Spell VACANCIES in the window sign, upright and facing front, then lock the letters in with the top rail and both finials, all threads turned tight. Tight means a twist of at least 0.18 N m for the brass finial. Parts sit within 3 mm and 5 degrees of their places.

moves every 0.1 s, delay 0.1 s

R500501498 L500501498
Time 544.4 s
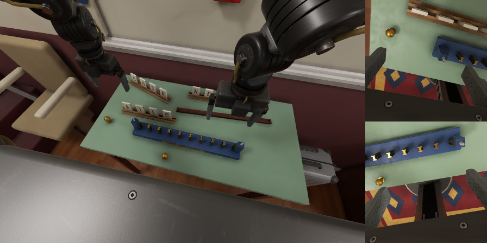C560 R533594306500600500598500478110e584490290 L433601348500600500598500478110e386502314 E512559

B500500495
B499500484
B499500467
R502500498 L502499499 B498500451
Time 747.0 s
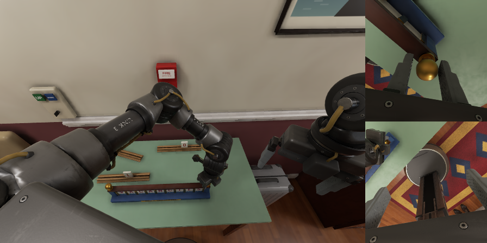C546 R559583285500600500586500448110e607485251 L528675316500600499578500563037e482570335 E520545

L500501498501442500500
L499500498500442500500
L499501498500442500500
L499500499500442500500
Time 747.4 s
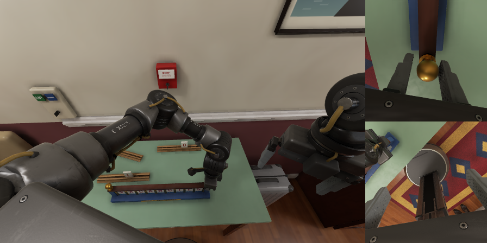C546 R559583285500600500586500448110e607485251 L528675316501600500509500600037e478577336 E520545

L499501499500442500500
L499500498500442500500e499505499
L499501498500442500500e502501499
L500500498500441500500e504497499
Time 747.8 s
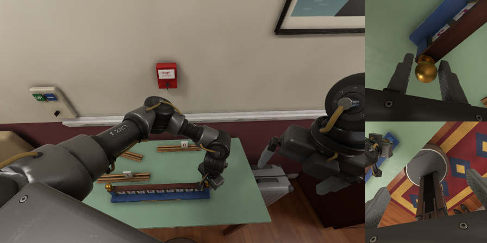C546 R559583285500600500586500448110e607485251 L528675316500600500436500577037e476582335 E520545

L499501498500441500500e503498499
L499500498500441500500e502497500
L499500499500441500500e502499500
L499500499500442500500e501502499
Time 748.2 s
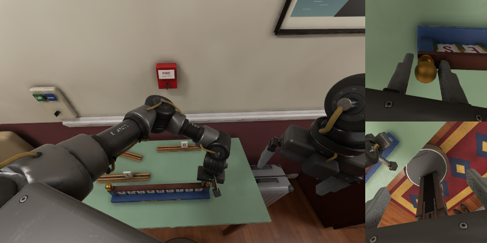C546 R559583285500600500586500448110e607485251 L528676316501600500400501507037e476581335 E520545

L500500499500441500500e502501499
L499500498500442500500e501502499
L499500498500441500500e502500499
L499500498499441500500e501501499
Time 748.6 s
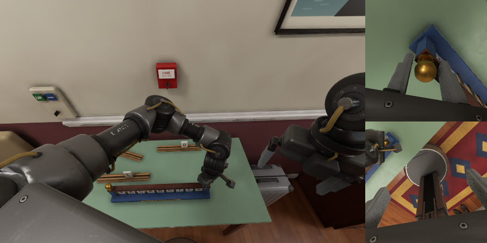C546 R559583285500600500586500448110e607485251 L528675316500600500425501434037e476581335 E520545

L499501498499441500500e502501499
L499501498500441500500e501502499
L499500499500441500500e501499500
L499500498500442500500e501501499
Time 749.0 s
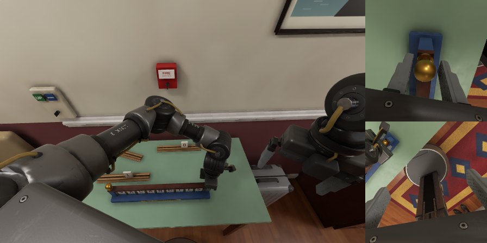C546 R559583285500600500586500448110e607485251 L528676316500600500496500400037e476582335 E520545

L499500498500446500463
L499500498500466500500
L499501499500491500500
L499501499500522500500
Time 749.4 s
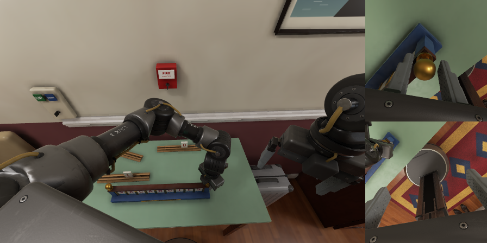C546 R559583285500600500586500448110e607485251 L528676316500600500553500415030e476584335 E520545

L500501497500544500500e508487501
L500501497500555500500
L500501497500557500500
L500501497500558500500
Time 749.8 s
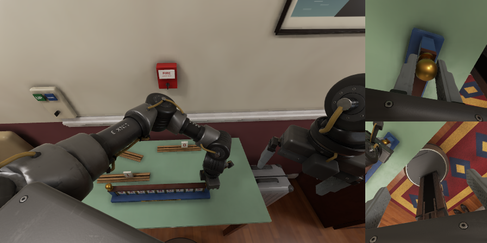C546 R559583285500600500586500448110e607485251 L528676316500600500499500400027e477579335 E520545

L500501497500559500500e511484499
L500501497500559500500
L500501496500558500500
L500501496500558500500
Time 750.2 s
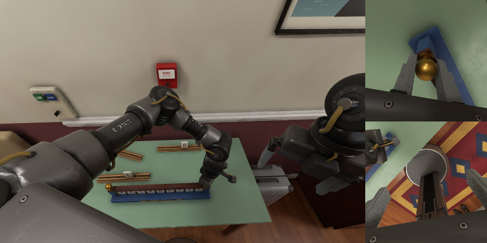C546 R559583285500600500586500448110e607485251 L528676317500600500428500430027e481573335 E520545

L500501496500558500500
L500501496500558500500e508494497
L499501496500558500500e502499499
L499501496500558500500e502501499
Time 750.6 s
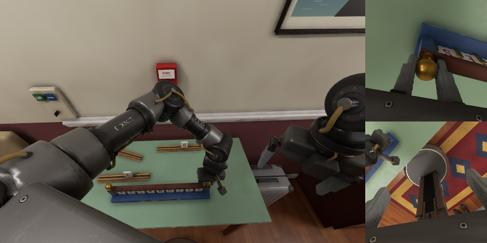C546 R559583285500600500586500448110e607485251 L528676317500600500400500502027e483568335 E520545

L499501496500558500500e499502500
L499501496500559500500e502499499
L499501496500559500500e501502499
L499501496500559500500e501502499
